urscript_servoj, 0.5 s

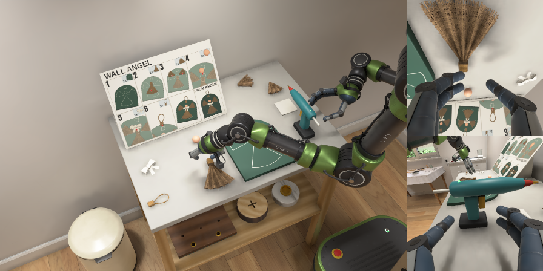R joints -19 16 66 71 -108 -2, 460 145 86, 1 94 -34, 100 -1 0, 75, tips 0 -47 146, 12 46 147, -12 46 147. L joints 45 5 97 -19 -53 -127, 463 608 69, 39 11 -92, 6 99 14, 38, tips 0 28 146, 12 -27 146, -12 -27 146. Torso joints 679. Base. Camera -357 894 1234, 60 -21 -77, -39 -92 -5
servoj([-0.3318, 0.2775, 1.1446, 1.2358, -1.8928, -0.0286]) # right
rq_move(103) # right
set_thumb([0.000, -0.047, 0.146]) # right
set_index([0.012, 0.046, 0.147]) # right
set_middle([-0.012, 0.046, 0.147]) # right
servoj([0.7905, 0.0851, 1.6956, -0.3402, -0.9252, -2.2194]) # left
rq_move(178) # left
set_thumb([0.000, 0.028, 0.146]) # left
set_index([0.012, -0.027, 0.146]) # left
set_middle([-0.012, -0.027, 0.146]) # left
set_torso([0.679])
set_base([0.000, 0.000, 0.0000])

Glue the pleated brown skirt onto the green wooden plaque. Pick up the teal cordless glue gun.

servoj([-0.3406, 0.2854, 1.1262, 1.2345, -1.8810, -0.0360]) # right
rq_move(101) # right
set_thumb([0.000, -0.048, 0.145]) # right
servoj([0.7768, 0.0742, 1.6932, -0.3339, -0.9324, -2.2129]) # left
